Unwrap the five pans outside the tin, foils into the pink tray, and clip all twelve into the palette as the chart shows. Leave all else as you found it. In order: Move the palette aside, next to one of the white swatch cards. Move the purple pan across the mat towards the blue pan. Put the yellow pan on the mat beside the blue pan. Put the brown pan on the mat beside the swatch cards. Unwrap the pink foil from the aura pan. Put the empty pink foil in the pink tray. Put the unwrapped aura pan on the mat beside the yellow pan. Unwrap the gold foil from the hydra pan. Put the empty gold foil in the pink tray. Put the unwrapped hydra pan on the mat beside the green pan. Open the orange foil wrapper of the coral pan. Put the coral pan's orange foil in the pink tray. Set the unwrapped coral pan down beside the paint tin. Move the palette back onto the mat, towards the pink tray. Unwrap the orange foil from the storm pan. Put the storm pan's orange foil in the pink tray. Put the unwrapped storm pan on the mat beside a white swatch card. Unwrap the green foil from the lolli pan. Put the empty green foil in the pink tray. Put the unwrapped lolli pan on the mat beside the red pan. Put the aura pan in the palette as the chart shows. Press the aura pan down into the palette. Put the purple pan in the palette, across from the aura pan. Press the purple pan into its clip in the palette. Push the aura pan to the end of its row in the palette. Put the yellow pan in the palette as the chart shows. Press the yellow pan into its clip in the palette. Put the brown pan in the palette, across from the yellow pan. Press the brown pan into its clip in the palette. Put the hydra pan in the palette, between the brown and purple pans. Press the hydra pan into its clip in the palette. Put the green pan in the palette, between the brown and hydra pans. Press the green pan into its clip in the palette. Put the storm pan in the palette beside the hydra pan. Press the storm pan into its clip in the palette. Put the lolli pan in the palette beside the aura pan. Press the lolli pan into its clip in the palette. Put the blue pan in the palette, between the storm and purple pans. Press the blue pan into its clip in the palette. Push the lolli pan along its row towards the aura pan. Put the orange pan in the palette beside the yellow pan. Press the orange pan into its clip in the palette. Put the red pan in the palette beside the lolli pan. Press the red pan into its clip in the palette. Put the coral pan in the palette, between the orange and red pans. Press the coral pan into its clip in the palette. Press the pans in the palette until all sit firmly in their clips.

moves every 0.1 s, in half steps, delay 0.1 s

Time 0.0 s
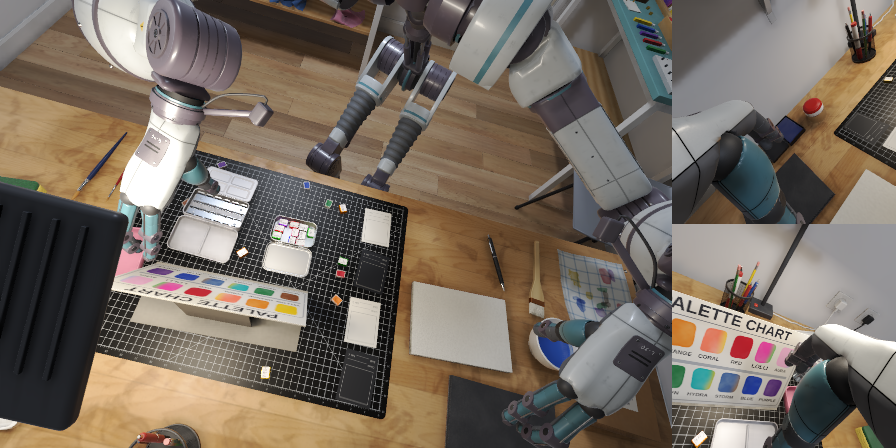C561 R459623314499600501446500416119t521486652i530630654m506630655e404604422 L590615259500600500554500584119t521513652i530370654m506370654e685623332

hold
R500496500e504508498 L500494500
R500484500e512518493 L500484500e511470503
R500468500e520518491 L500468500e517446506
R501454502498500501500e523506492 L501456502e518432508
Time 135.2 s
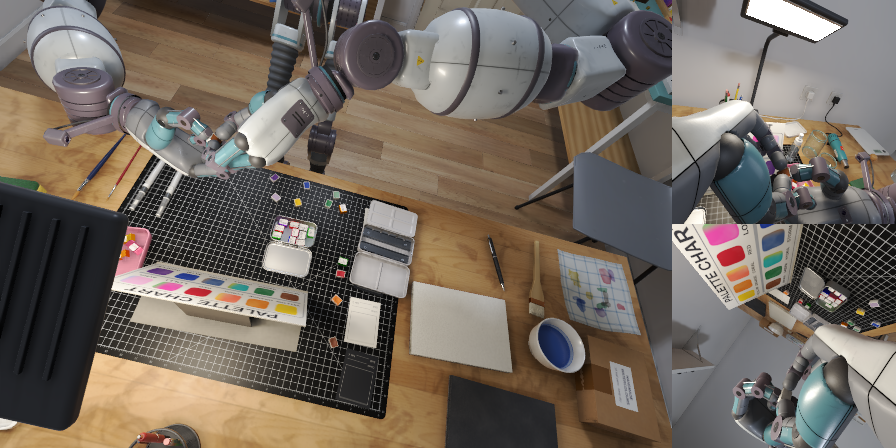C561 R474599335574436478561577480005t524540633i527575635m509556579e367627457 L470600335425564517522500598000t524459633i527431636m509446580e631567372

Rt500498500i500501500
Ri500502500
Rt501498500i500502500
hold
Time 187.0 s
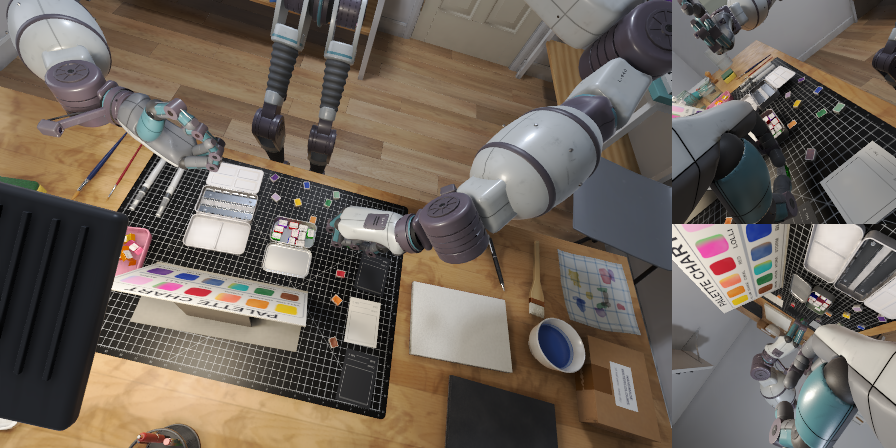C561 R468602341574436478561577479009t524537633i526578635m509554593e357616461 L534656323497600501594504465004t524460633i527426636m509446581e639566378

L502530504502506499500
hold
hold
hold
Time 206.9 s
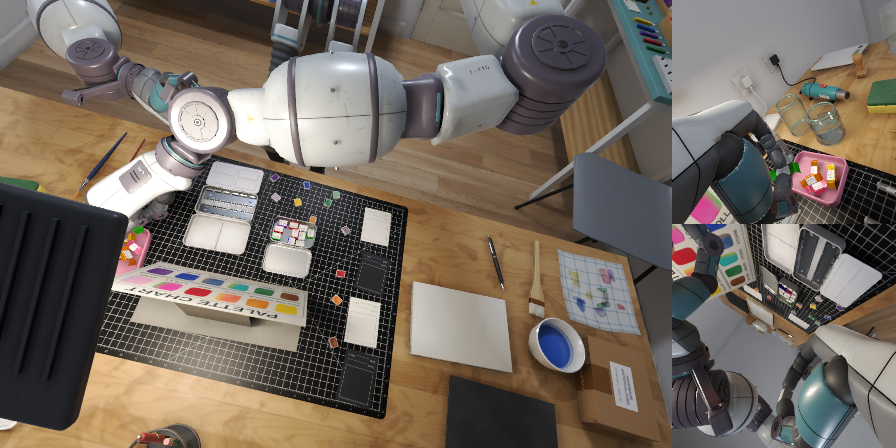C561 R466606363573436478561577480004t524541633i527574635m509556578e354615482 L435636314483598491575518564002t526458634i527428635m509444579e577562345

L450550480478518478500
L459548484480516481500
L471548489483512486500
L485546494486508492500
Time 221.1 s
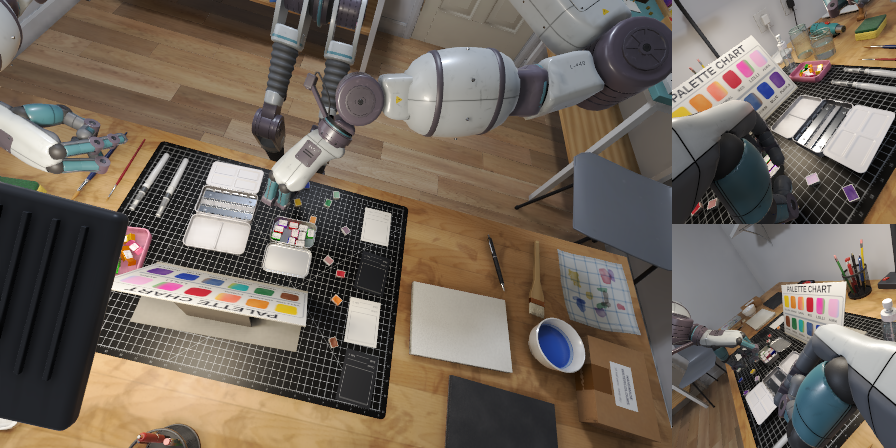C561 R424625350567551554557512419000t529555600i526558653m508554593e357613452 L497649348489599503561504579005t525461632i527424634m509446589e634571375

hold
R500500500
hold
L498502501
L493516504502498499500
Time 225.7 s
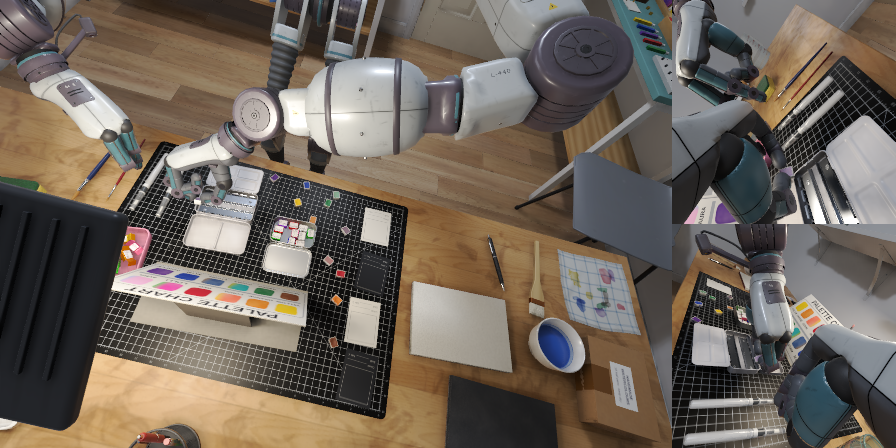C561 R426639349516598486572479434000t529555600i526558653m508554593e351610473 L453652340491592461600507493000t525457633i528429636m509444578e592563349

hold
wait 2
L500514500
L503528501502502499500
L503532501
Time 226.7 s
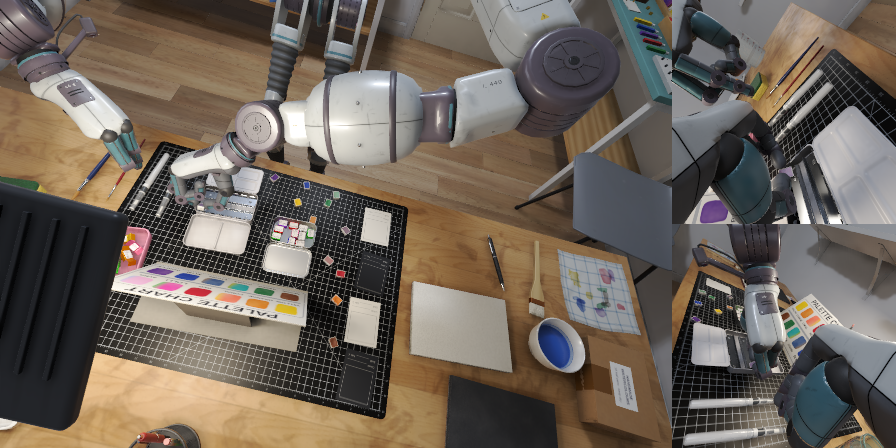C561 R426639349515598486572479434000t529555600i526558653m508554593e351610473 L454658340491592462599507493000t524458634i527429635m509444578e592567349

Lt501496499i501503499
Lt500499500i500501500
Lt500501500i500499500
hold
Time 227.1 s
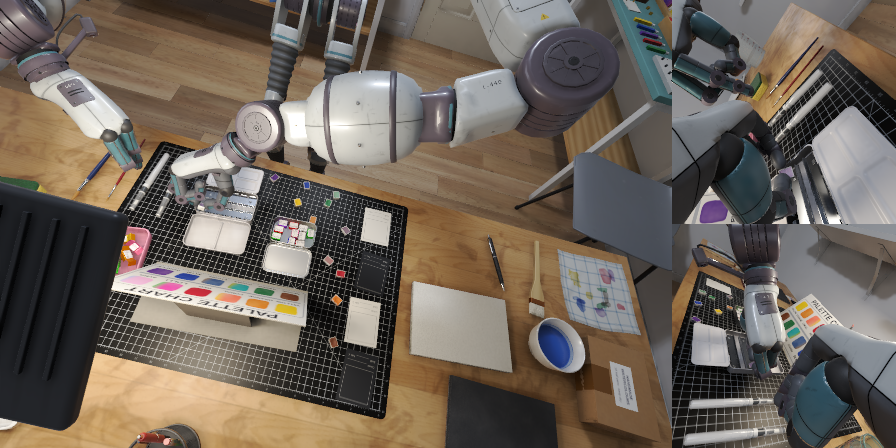C561 R426639349515598486572479434000t529555600i526558653m508554593e351610473 L454658340491592462599507493000t524458634i527429635m509444578e592567349

Lt500502500i500498500
hold
Lt500503500i499496501
Lt500505499i499492500m500501504
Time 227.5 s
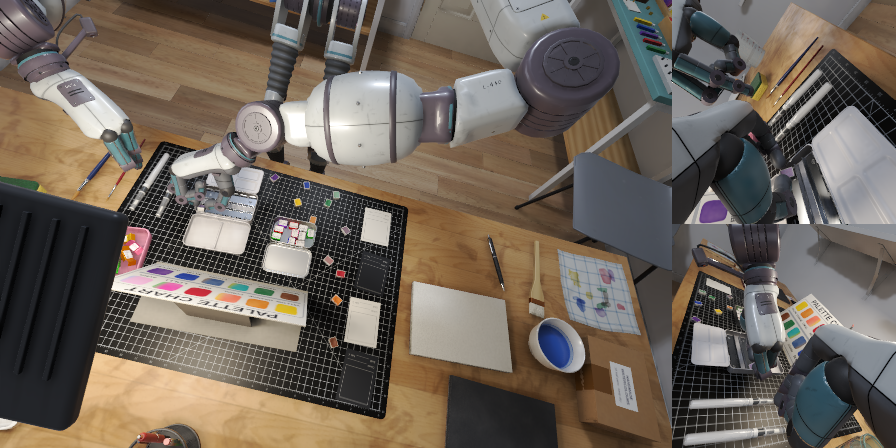C561 R426639349515598486572479434000t529555600i526558653m508554593e351610473 L454658340491592462599507493003t524459634i527428634m509444578e592567349

Lt500503499i498491500m500500507
Li499492501m500500507
L500496500i500498501m500500508
L500482500502502499500i500501500m500500507
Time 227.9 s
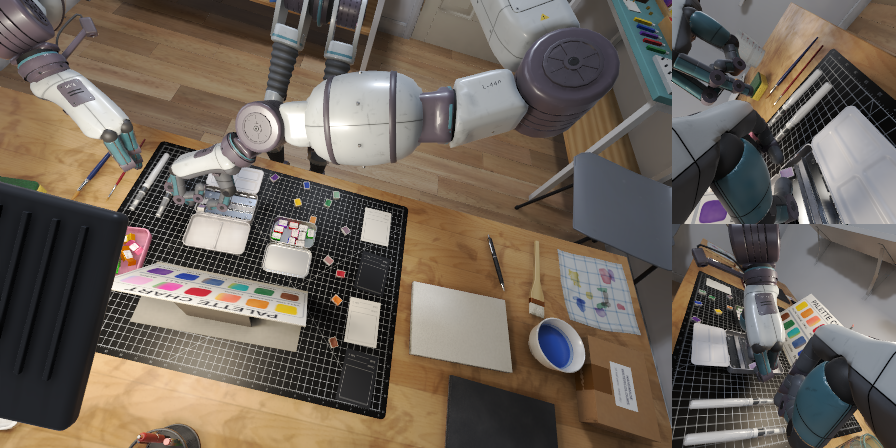C561 R426639349515598486572479434000t529555600i526558653m508554593e351610473 L454658340491592462599507493010t524463633i526419635m509445585e592567349

R502500499 L505468504502506499500m500501506
R515506494500496500500 L523468517501514497500i500502500
R533514489500490500500 L544476530501522497500
R552522483501482502500 L564484542502528499500e543422508
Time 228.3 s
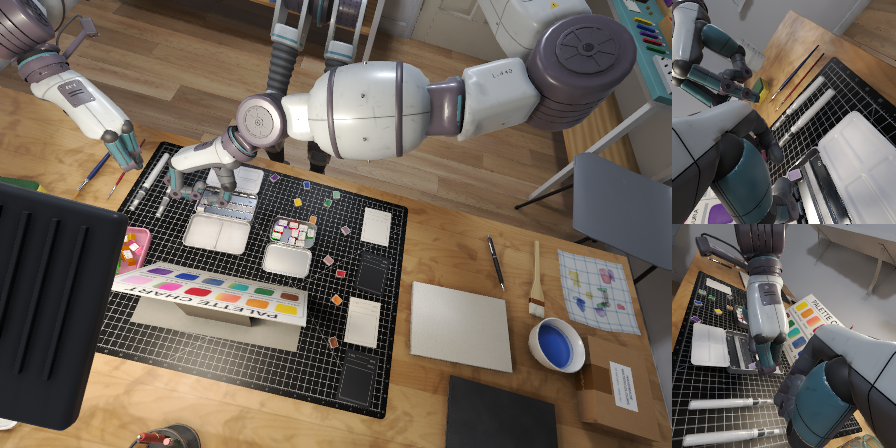C561 R427640349516598486573479435000t529555600i526558653m508554593e352611473 L455653341490592463599506488010t524463633i526420635m509446592e593561349

R565526478503478501500 L576488551504532498500e547408511
R573530471502476499500 L584490557504534498500e539396513
R578534471502474499500 L583490559504534495500
R571532475500478500500 L579490557504534495500
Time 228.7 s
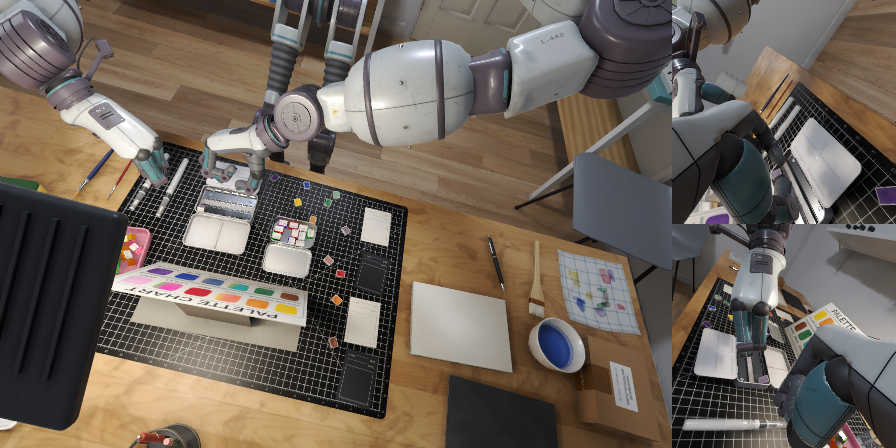C561 R440645345517598489582480446000t529555600i526558653m508554593e358618461 L470650351483593466594505467009t524463633i526421635m509446593e603545351

R557528480500486500500 L572490552504532495500
R534520488500494500500 L552494535503522496500
R518512495500498500500 L529496520503512496500
R506506499 L516500512503506496500
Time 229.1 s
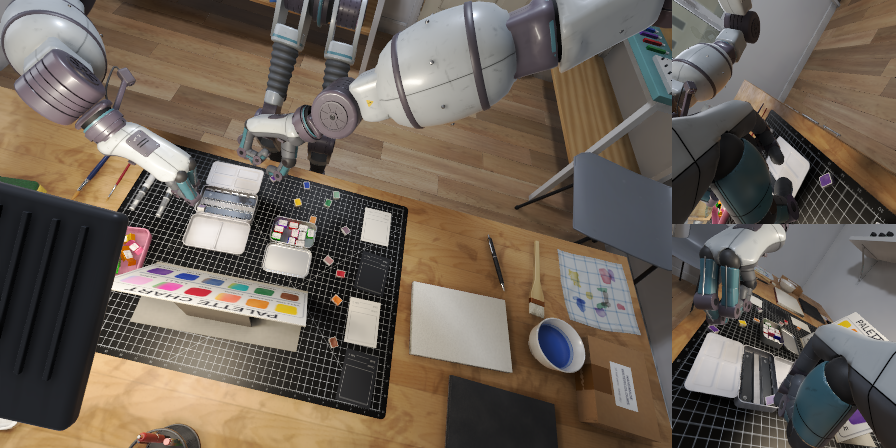C561 R452651341519598492587480456000t529555600i526558653m508554593e366623451 L484648362478593471585504448009t524463633i526421635m509446593e602522353

R505504497 L512500509504506498500e479468500
R505504497 L512500509502504499500e494480501
R505504497 L513500507499504498500e509496504
R506506499e502502499 L516500507499506498500e523510508
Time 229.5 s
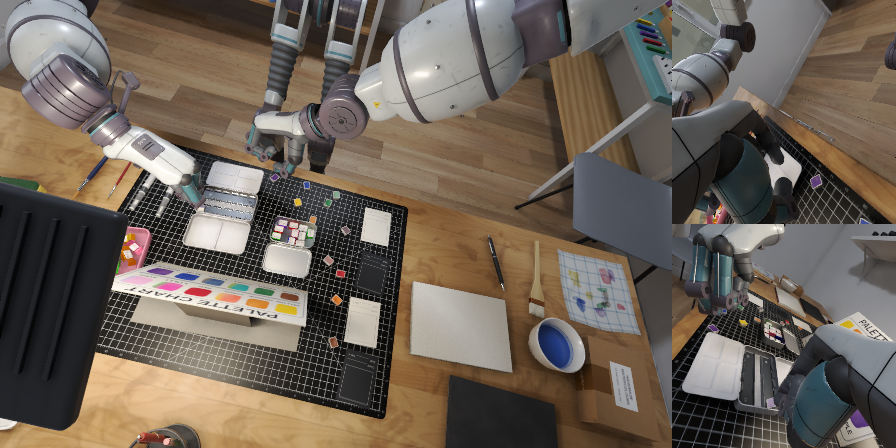C561 R453652340519598492587480456000t529555600i526558653m508554593e367624451 L487648364478594473583504445009t524463633i526421635m509446593e600517354

R506504499 L516498512502508499500e542532514
L519498517504510498500e565550519
L518498515502508499500e566552521
L513498507e540532514
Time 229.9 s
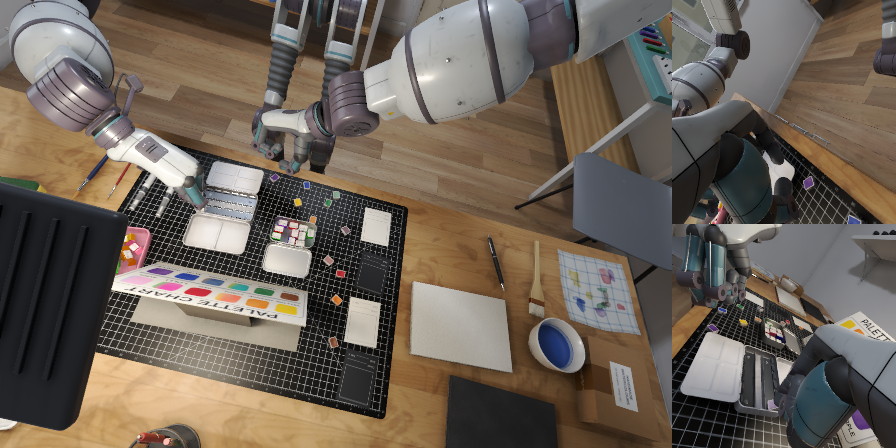C561 R454653340519598492587480456000t529555600i526558653m508554593e367624450 L491648366477594475580503440009t524463633i526421635m509446593e608522356

Le515512506
Le503504501
R497502499 Le500502500
L499500498e500502500
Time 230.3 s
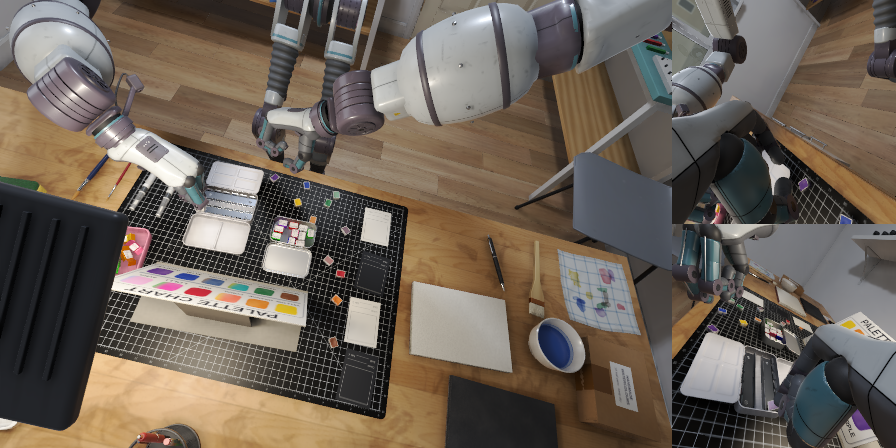C561 R454653340519598492587480456000t529555600i526558653m508554593e367624450 L492648367477594475579503439009t524463633i526421635m509446593e613527358

Le497502499
Le500500500
Le500498500
L500502500
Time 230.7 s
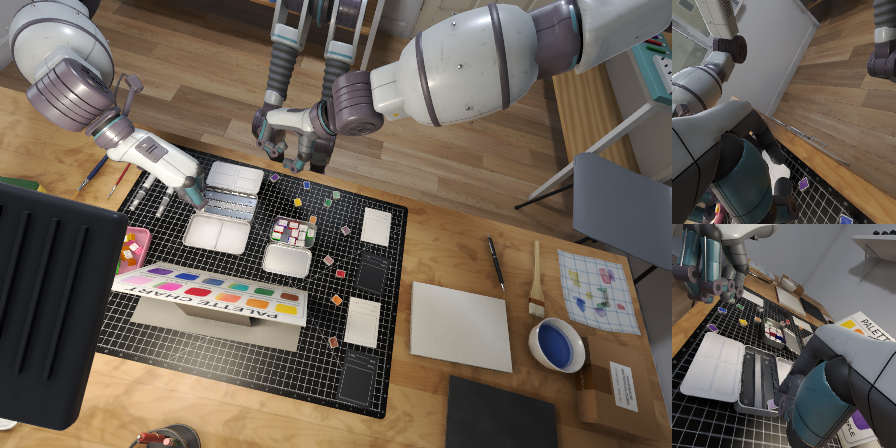C561 R454653340518598492587480456000t529555600i526558653m508554593e367624450 L492648367477594475579503439009t524463633i526421635m509446593e613527358

R502504499e499498498 L500516500e509528500
R503510501e502504499 L500534500502502499500e514556501
R502512499e503506501 L498550496e513572499
R502510499e503504501 L494554494e508572498
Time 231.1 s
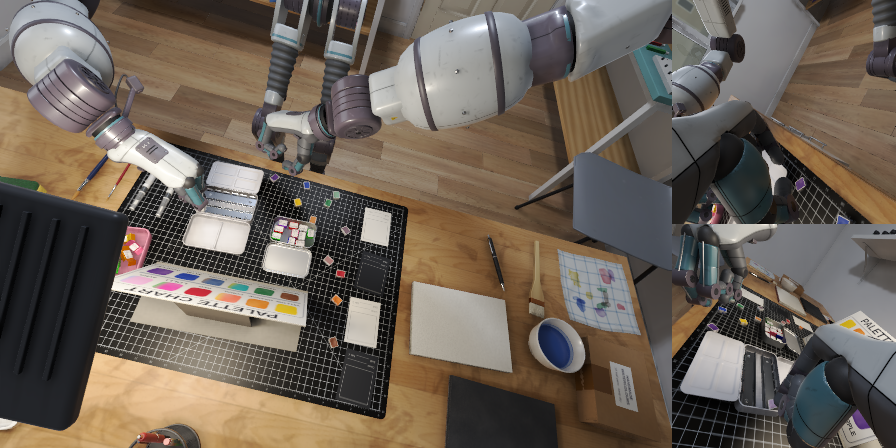C561 R454654340518598492587480456000t529555600i526558653m508554593e367624450 L492651367477594476579503439009t524463633i526421635m509446593e614532358

R500508500e503502501 L494548494500502500500e504560498
R499508503 L494532494e503544501
R500508504499500503500 L498516496
R500512504 L500508500
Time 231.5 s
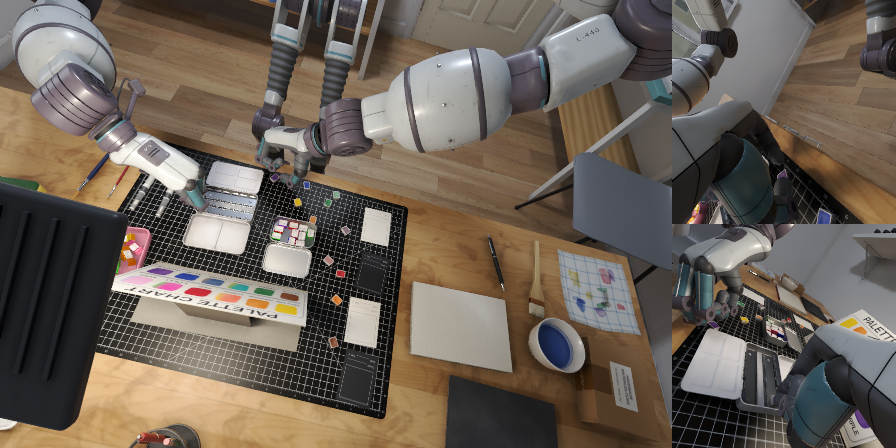C561 R454655340519598492587480456000t529555600i526558653m508554593e368625451 L491660366477594476578504438009t524463633i526421635m509446593e615544358

R499512503
R498514501 L499500498
Ri500501501
hold
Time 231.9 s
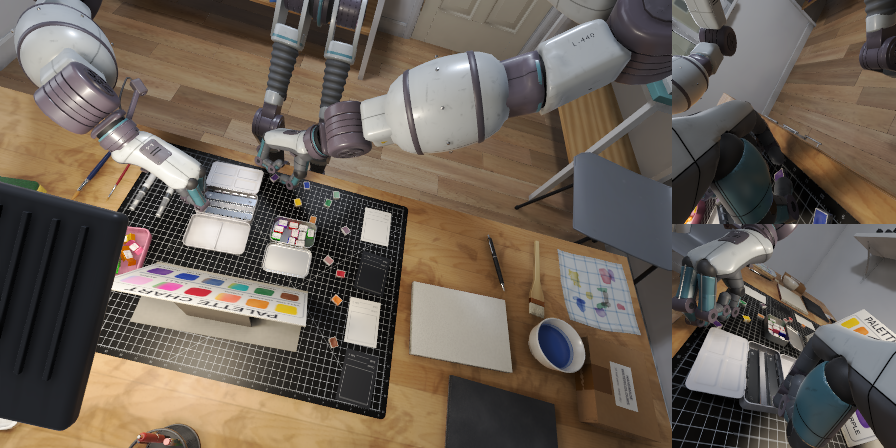C561 R454656341517598491588481456000t529555600i526556652m508554593e368625451 L491661366477594476578504438009t524463633i526421635m509446593e615545358

hold
Ri500501500
hold
hold
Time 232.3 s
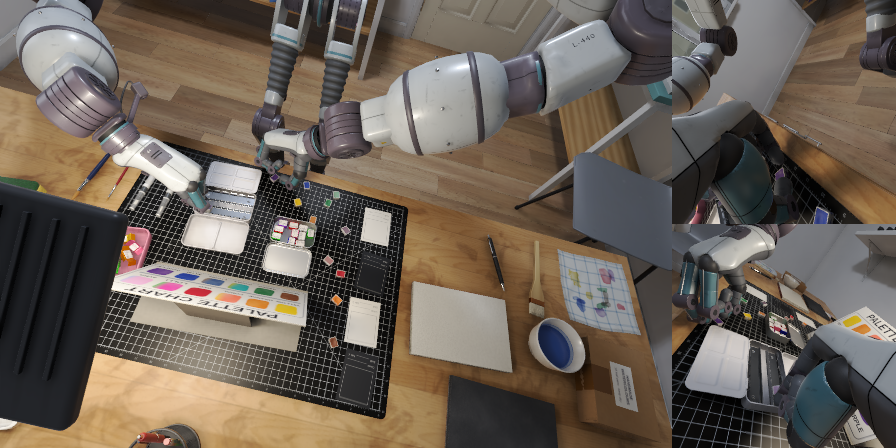C561 R454657340517598492588481456000t529555600i526558653m508554593e368625452 L491661366477594476578504438009t524463633i526421635m509446593e615545358

R501484497501498497500i500499500
R504468495
R521470493i499500500
R540488494i500501500
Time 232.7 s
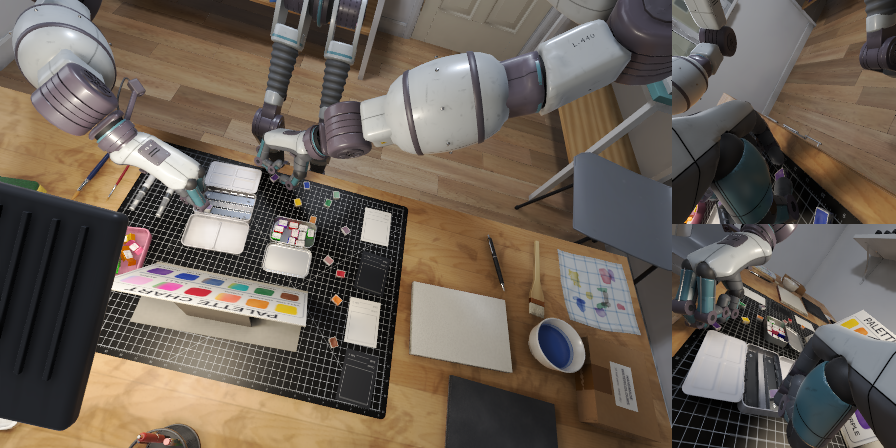C561 R455654340519598492588480456000t529555600i526559653m508554593e368624450 L491661366477594476578504438009t524463633i526421635m509446593e615545358

R547502494
R543512495
R526522497
R509526500
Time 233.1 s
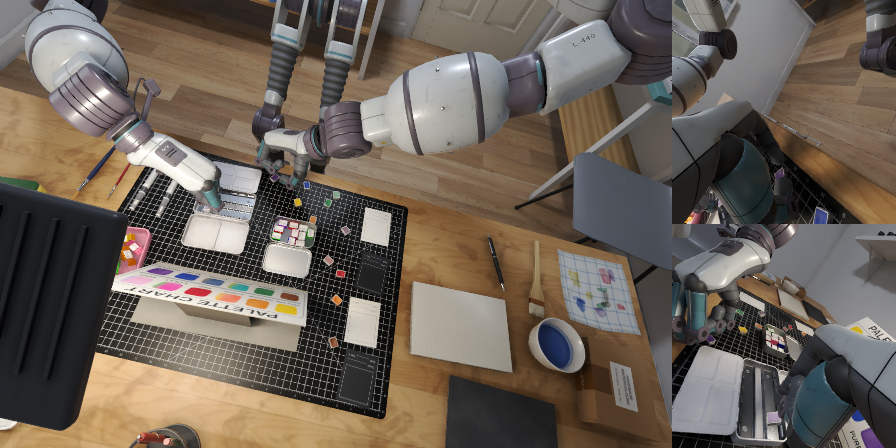C561 R463653339518598492588480456000t529554600i526560654m508554593e372627446 L491661366477594476578504438009t524463633i526421635m509446593e615545358

R500518500
R498506501
R496500500
R491498500
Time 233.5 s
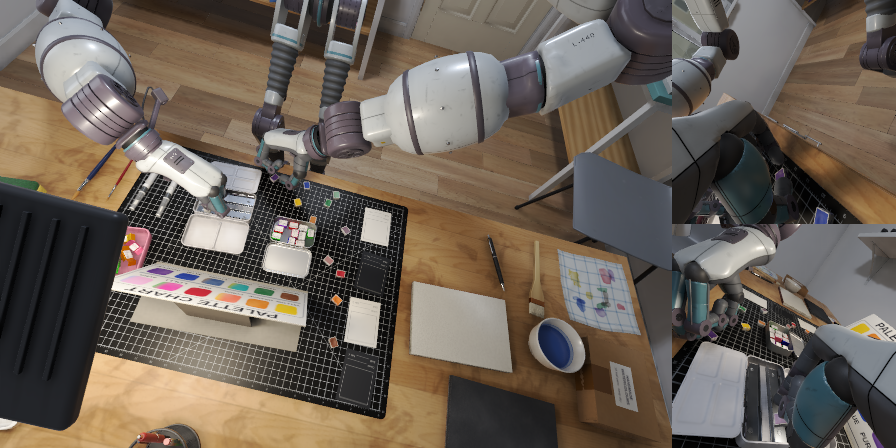C561 R464657339519598492588480456000t529554600i526560654m508554593e373628447 L491661366477594476578504438009t524463633i526421635m509446593e615545358

R489498501
R488500502
R489500501
R489500501
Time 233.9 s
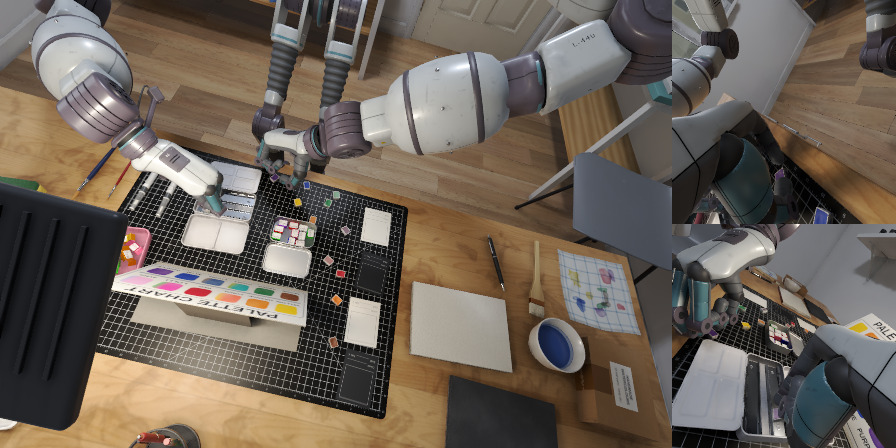C561 R462657339519598492588480456000t529554600i526560654m508554593e372627448 L491661366477594476578504438009t524463633i526421635m509446593e615545358

R491500500
R492500502
R494500501
R496500500
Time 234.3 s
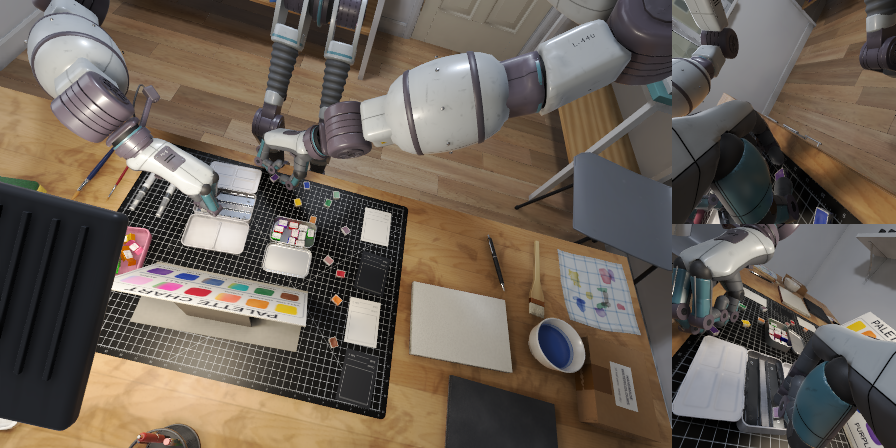C561 R460657339519598492588480456000t529554600i526560654m508554593e371627448 L491661366477594476578504438009t524463633i526421635m509446593e615545358

hold
hold
R502494499
R504486500
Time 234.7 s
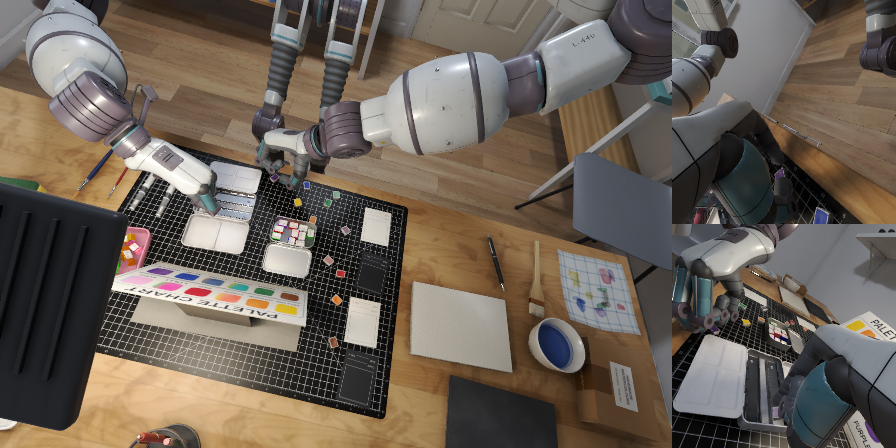C561 R460657339519598492588480456000t529554600i526560654m508554593e371627449 L491661366477594476578504438009t524463633i526421635m509446593e615545358

R500478500
R492476502
R474482503
R463492504
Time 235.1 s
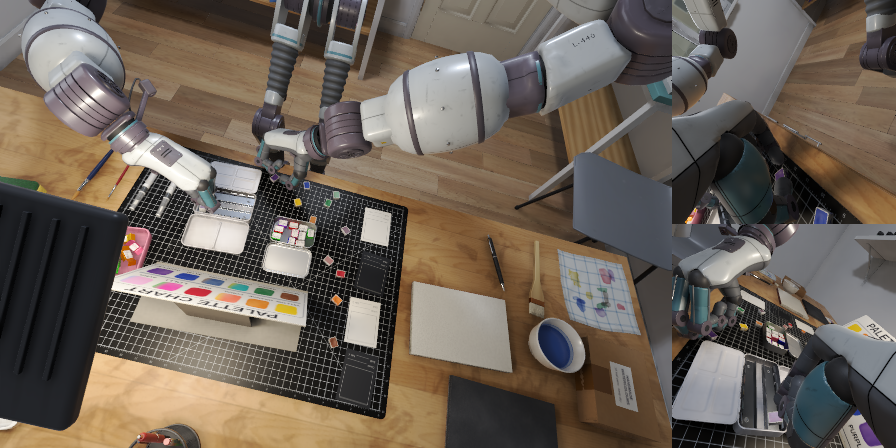C561 R459653339518598492588480456000t529554600i526560654m508554593e370626448 L491661366477594476578504438009t524463633i526421635m509446593e615545358

R472500504
hold
R500500500
hold
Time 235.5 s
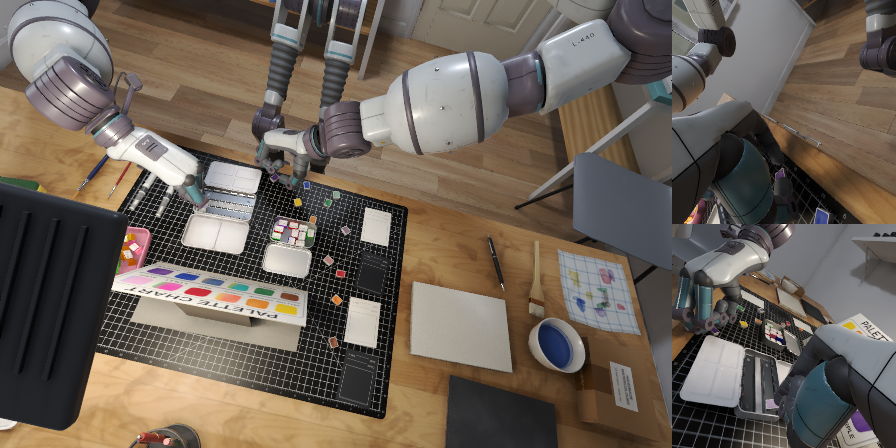C561 R454652340519598492588480456000t529554600i526559654m508554593e367624450 L490661366477594476578504438009t524463633i526421635m509446593e615545358

R499500498
R496508497
R494516497498500501500
R495516498
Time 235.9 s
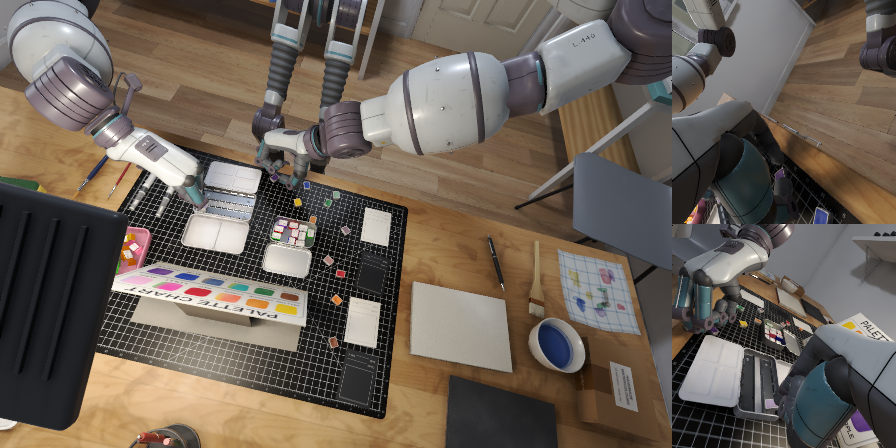C561 R454652340519598492588480456000t529554600i526559654m508554593e367624450 L491661366477594476578504438009t524463633i526421635m509446593e615545358

R497512499
R501508502
R502508504
R500510504i499501500
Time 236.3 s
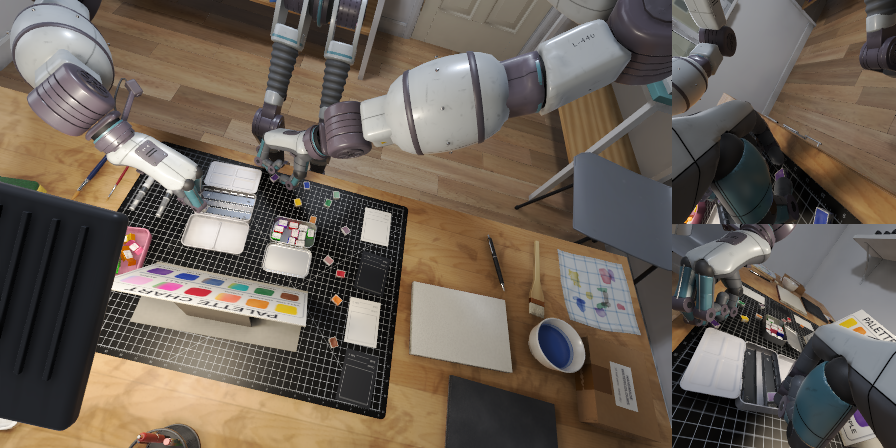C561 R453655339518598491588480457000t529554600i526559654m508554593e368625451 L491661366477594476578504438009t524463633i526421635m509446593e615545358

R499510503
R501506502
R501506502
hold
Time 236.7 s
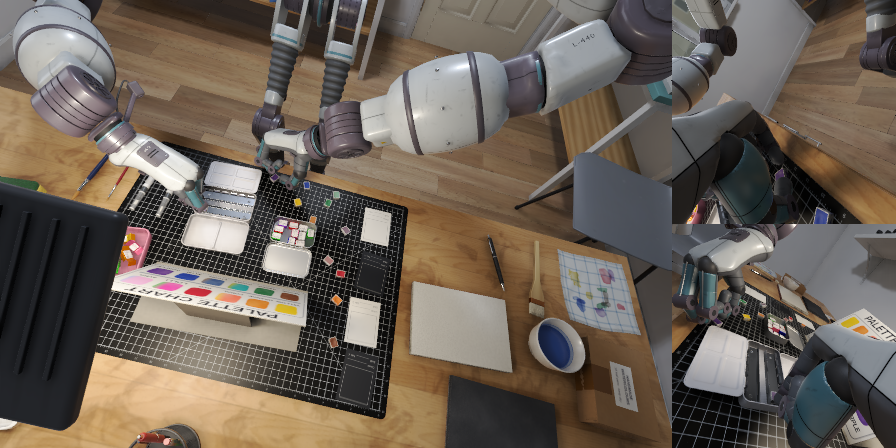C561 R454656340518598491588480457000t529554600i526559653m508554593e368625452 L491661366477594476578504438009t524463633i526421635m509446593e615545358

Ri500502501
hold
hold
Ri500501500
Ri499500500
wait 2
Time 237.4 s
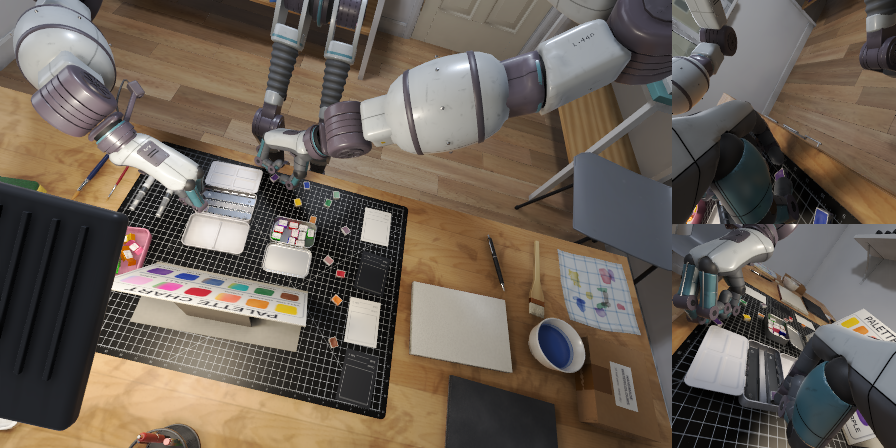C561 R454656340518598491588480457000t529554600i526560654m508554593e368625452 L491661366477594476578504438009t524463633i526421635m509446593e615545358

hold
Ri500499500
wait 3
Ri500498499
hold
Ri500497499
hold
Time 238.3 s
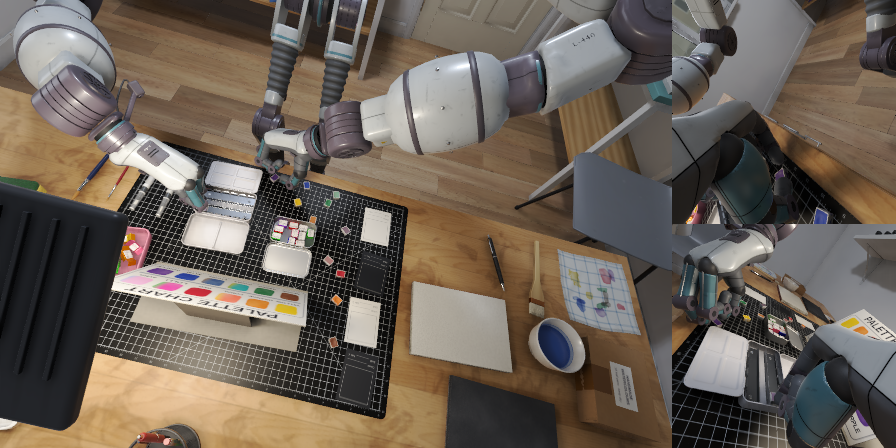C561 R454656340519598491588479457000t529555600i526560654m508554593e368625452 L491661366477594476578504438009t524463633i526421635m509446593e615545358

hold
Ri500499500 Li500501500
Lt500497500i501504500
Lt500496500i501505500
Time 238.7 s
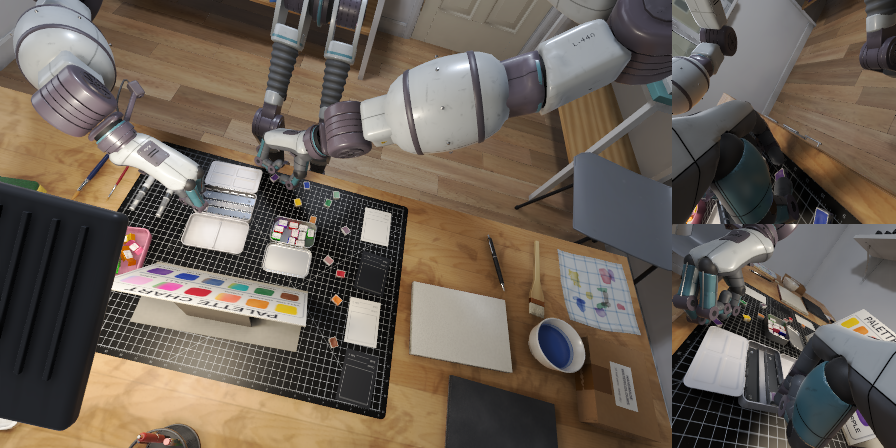C561 R454656340518598491588480457000t529555600i526559654m508554593e368625452 L491661366477594476578504438009t524463633i526421635m509446593e615545358

Lt500496500i501505500
Lt500497500i500505500
Lt500497500i500505500
Lt500497500i500505500
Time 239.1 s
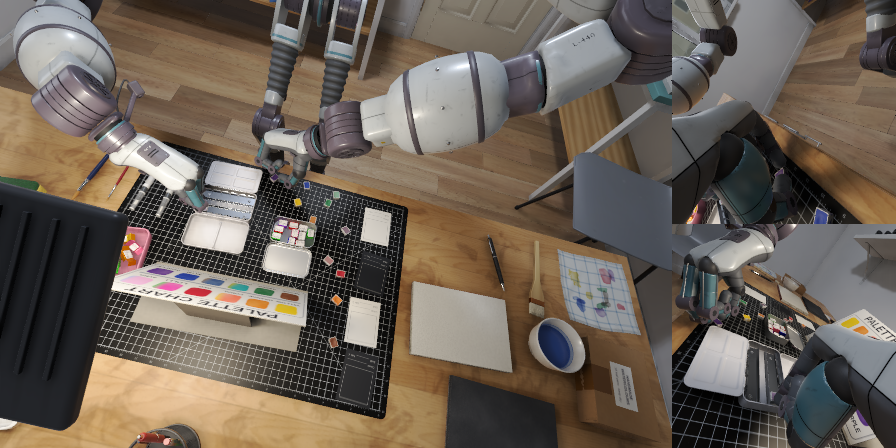C561 R454656340518598491588480457000t529554600i526559654m508554593e368625452 L491661366477594476578504438001t524459633i527428635m509446593e615545358

Lt500501500i500501500
Lt500499498i500502498m500500499
Lt501497497i501504497m500501496
Ri500499500 Lt500497498i500502498
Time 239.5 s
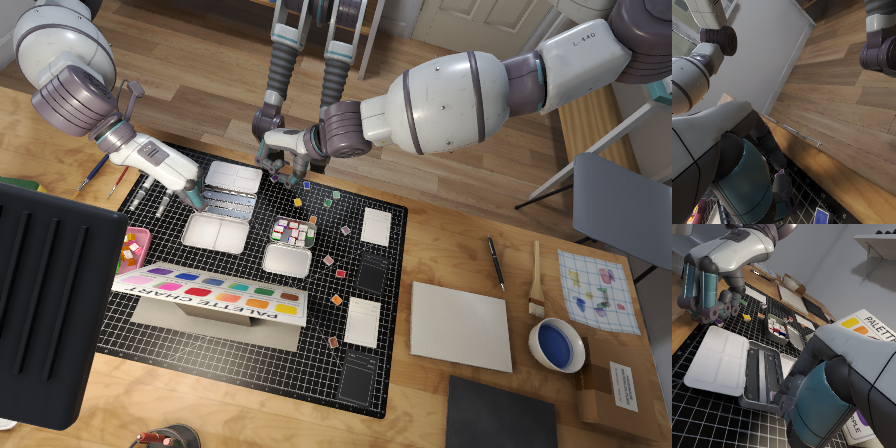C561 R454656340518598491588480457000t529554600i526559654m508554593e368625452 L491661366477594476578504438001t524459633i527429635m509446592e615545358

R500494500 L499488498504498498500t501495499i501504499m500500496e506500503
R497474499 L497470499507494496500m500500496e516502509
R478458498500498500500i500501500 L491458496511488494500t500497499i500502499m500500496e515508510
R450452500500494500500i500501500 L482458492514484492500t500498499m500500497e504508503
